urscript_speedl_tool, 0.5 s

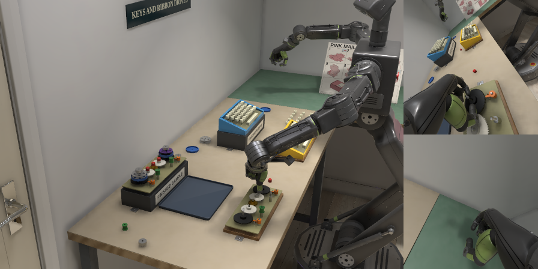R 418 688 2423, 0 100 0, -74 -1 67, 9, tips 17 30 106, 18 65 108, 6 43 74, -10 40 66, -22 39 59. L 205 827 1375, 0 100 4, -15 4 -99, 12, tips 17 -28 107, 18 -65 108, 6 -44 63, -10 -42 56, -22 -41 51. Base. Camera 1687, 0 41 91, 100 0 0

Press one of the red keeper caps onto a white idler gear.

speedl(in_tool([0.000, 0.000, 0.000, 0.00, 0.00, 0.00]), a=5) # right
rq_move(231) # right
set_thumb([0.000, 0.000, 0.000]) # right
set_index([0.000, 0.000, 0.000]) # right
set_middle([0.000, 0.000, 0.000]) # right
set_ring([0.000, 0.000, 0.000]) # right
set_little([0.000, 0.000, 0.000]) # right
speedl(in_tool([0.000, 0.000, -0.021, 0.00, 0.00, 0.00]), a=5) # left
rq_move(219) # left
set_thumb([0.000, 0.000, 0.000]) # left
set_index([0.000, 0.003, 0.000]) # left
set_middle([0.000, 0.001, 0.016]) # left
set_ring([0.000, 0.003, 0.009]) # left
set_little([0.000, 0.004, 0.014]) # left
set_base([0.000, 0.000, 0.000])
